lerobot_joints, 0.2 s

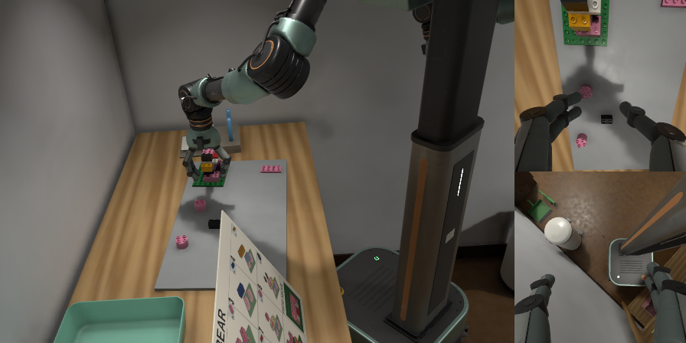R joints -58 4 140 0 -102 -91, 44 -256 204, -34 -6 -94, -7 100 -3, 126, tips 0 -75 146, 12 74 147, -12 74 147. L joints -24 50 93 49 -68 43, 301 495 122, 0 0 -100, -76 -65 0, 54, tips 0 36 145, 12 -34 147, -12 -35 147. Torso joints 902. Base. Camera -647 1112 839, 65 -54 -54, -67 -74 -7
{"right_j1.pos": -57.7, "right_j2.pos": 3.9, "right_j3.pos": 140.2, "right_j4.pos": 0.0, "right_j5.pos": -102.5, "right_j6.pos": -90.8, "right_grip.pos": 100, "right_thumb_x.pos": 0.0, "right_thumb_y.pos": -74.9, "right_thumb_z.pos": 145.6, "right_index_x.pos": 11.5, "right_index_y.pos": 73.7, "right_index_z.pos": 146.7, "right_middle_x.pos": -11.5, "right_middle_y.pos": 73.7, "right_middle_z.pos": 146.7, "left_j1.pos": -23.6, "left_j2.pos": 50.1, "left_j3.pos": 93.0, "left_j4.pos": 49.3, "left_j5.pos": -68.3, "left_j6.pos": 42.9, "left_grip.pos": 43, "left_thumb_x.pos": 0.0, "left_thumb_y.pos": 36.2, "left_thumb_z.pos": 145.1, "left_index_x.pos": 11.5, "left_index_y.pos": -34.4, "left_index_z.pos": 147.2, "left_middle_x.pos": -11.5, "left_middle_y.pos": -34.7, "left_middle_z.pos": 147.1, "t1.pos": 902.0, "forward.pos": 0.0, "left.pos": 0.0, "turn_left.pos": 0.0}

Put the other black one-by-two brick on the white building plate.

{"right_j1.pos": -57.7, "right_j2.pos": 3.9, "right_j3.pos": 140.2, "right_j4.pos": -0.1, "right_j5.pos": -102.5, "right_j6.pos": -90.8, "right_grip.pos": 100, "right_thumb_x.pos": 0.0, "right_thumb_y.pos": -74.9, "right_thumb_z.pos": 145.6, "right_index_x.pos": 11.5, "right_index_y.pos": 73.6, "right_index_z.pos": 146.8, "right_middle_x.pos": -11.5, "right_middle_y.pos": 73.6, "right_middle_z.pos": 146.8, "left_j1.pos": -31.1, "left_j2.pos": 53.8, "left_j3.pos": 89.1, "left_j4.pos": 54.4, "left_j5.pos": -58.4, "left_j6.pos": 32.4, "left_grip.pos": 42, "left_thumb_x.pos": 0.0, "left_thumb_y.pos": 35.6, "left_thumb_z.pos": 145.1, "left_index_x.pos": 11.5, "left_index_y.pos": -35.0, "left_index_z.pos": 147.2, "left_middle_x.pos": -11.5, "left_middle_y.pos": -34.4, "left_middle_z.pos": 146.8, "t1.pos": 902.0, "forward.pos": 0.0, "left.pos": 0.0, "turn_left.pos": 0.0}
